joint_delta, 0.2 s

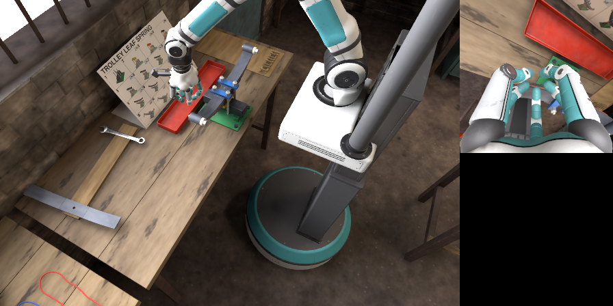R joints -20 27 109 -4 43 141, 543 164 1055, 3 -5 -100, -46 -89 3, 27, tips 0 -22 146, 21 -7 147, 13 18 146, -13 17 147, -20 -7 146. Torso joints 810. Base. Camera 30 793 1923, 25 -47 -85, -88 -47 0

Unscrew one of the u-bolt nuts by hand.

R535450580512478592501t500500500i500500500m500500501r500500500l500500500 B500500500
